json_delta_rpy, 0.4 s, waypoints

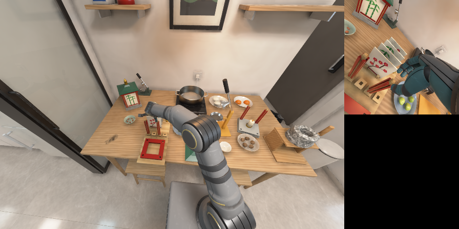R 530 320 210, -1 0 -100, 100 1 -1, 28, tips 13 20 104, 20 61 105, 5 60 106. Base. Head 6 46. Camera 20 168 788, 69 7 -72, 10 -100 0

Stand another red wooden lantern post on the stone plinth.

{"arm": {"position": {"x": 0.0, "y": -0.8, "z": -3.5}, "rotation": {"roll": 0.0, "pitch": -0.6, "yaw": 2.0}, "grip": 0.40, "thumb": {"thumb_x": -0.4, "thumb_y": -2.7, "thumb_z": 0.4}, "index": {"index_x": 0.3, "index_y": 1.5, "index_z": 0.0}, "middle": {"middle_x": 0.0, "middle_y": 1.2, "middle_z": 0.6}}, "base": {"forward": 0.1, "left": -0.1, "turn_left": 0.0}}
